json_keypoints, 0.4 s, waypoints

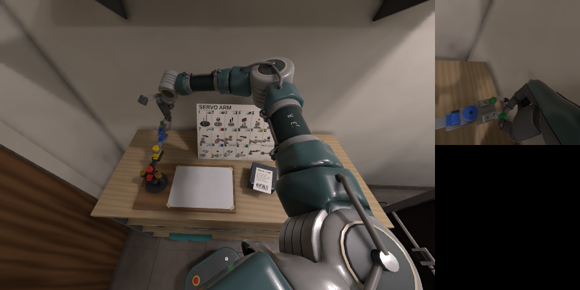R 707 -96 241, -1 0 -100, 98 19 -1, 3, tips 16 33 124, 16 58 126, 7 45 63, -11 43 56, -22 42 51. Base. Head -29 50. Camera 123 -40 685, 56 -31 -77, -49 -87 0
{"arm": {"points": [708.6, -96.7, 361.5, 695.7, -98.5, 241.6, 718.4, -94.0, 241.3], "thumb": [16.0, 33.4, 123.7], "index": [15.7, 58.3, 125.5], "middle": [6.7, 44.7, 63.0], "ring": [-10.5, 43.4, 55.7], "little": [-22.1, 41.8, 51.1]}, "base": [0.0, 0.0, 0.000], "head": [-0.507, 0.871]}

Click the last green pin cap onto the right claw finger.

{"arm": {"points": [714.8, -89.3, 347.5, 704.2, -91.5, 227.6, 723.7, -87.1, 227.4], "thumb": [17.2, 43.8, 120.8], "index": [17.8, 47.6, 121.3], "middle": [6.6, 44.1, 63.6], "ring": [-10.3, 42.8, 55.7], "little": [-21.5, 41.4, 51.1]}, "base": [-0.4, -0.7, -0.001], "head": [-0.506, 0.872]}
